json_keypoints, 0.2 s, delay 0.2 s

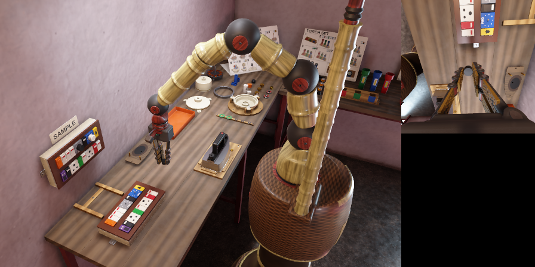R 567 123 164, 0 -1 -100, 100 0 0, 23. Base. Camera -47 1026 1122, 35 -72 -61, -90 -44 0
{"arm": {"points": [567.8, 124.4, 283.9, 545.9, 122.8, 164.0, 588.7, 122.8, 163.8]}, "base": [0.0, 0.0, 0.000]}

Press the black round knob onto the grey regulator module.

{"arm": {"points": [606.8, 240.8, 256.0, 590.8, 240.7, 136.0, 623.0, 240.8, 136.0]}, "base": [-0.1, 0.0, 0.000]}
